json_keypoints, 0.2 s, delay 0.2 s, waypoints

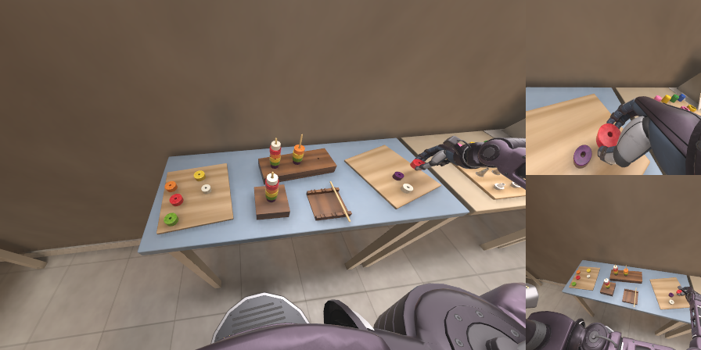R 414 -605 942, 28 25 -93, 67 -74 0, 31, tips 13 16 104, 20 60 105, 5 61 105, -8 35 51, -18 33 46. Base. Camera 126 -20 1354, 64 -13 -76, -20 -98 0
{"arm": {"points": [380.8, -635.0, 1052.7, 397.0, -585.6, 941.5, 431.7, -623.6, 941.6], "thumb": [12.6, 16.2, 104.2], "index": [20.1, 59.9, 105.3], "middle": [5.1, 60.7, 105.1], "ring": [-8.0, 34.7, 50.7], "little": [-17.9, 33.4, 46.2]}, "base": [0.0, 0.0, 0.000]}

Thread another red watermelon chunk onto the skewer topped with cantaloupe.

{"arm": {"points": [411.7, -556.7, 1098.3, 430.2, -511.3, 987.2, 456.6, -537.0, 987.2], "thumb": [12.8, 22.1, 103.7], "index": [19.6, 57.4, 104.6], "middle": [5.2, 59.1, 104.8], "ring": [-8.1, 33.9, 51.4], "little": [-17.7, 32.9, 46.5]}, "base": [-0.4, 0.3, 0.000]}
